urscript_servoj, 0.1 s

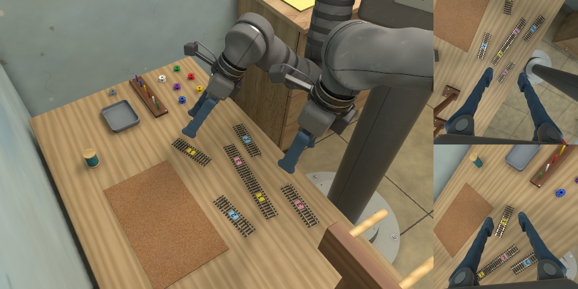R joints 9 -7 12 129 105 136 -13, 461 -373 85, 38 -35 -86, -86 -47 -19, 61. L joints 100 9 -104 92 -100 79 -35, 480 -98 183, -1 -19 -98, -100 5 0, 62. Camera 923 34 732, -52 -38 -77, -58 82 -1
servoj([0.1587, -0.1186, 0.2148, 2.2528, 1.8268, 2.3676, -0.2273]) # right
rq_move(129) # right
servoj([1.7508, 0.1517, -1.8132, 1.6094, -1.7443, 1.3761, -0.6050]) # left
rq_move(127) # left

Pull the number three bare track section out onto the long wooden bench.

servoj([0.1394, -0.1225, 0.1191, 2.2464, 1.7356, 2.5271, -0.7149]) # right
servoj([1.6739, 0.1106, -1.8295, 1.6143, -1.9232, 1.2808, -0.0109]) # left
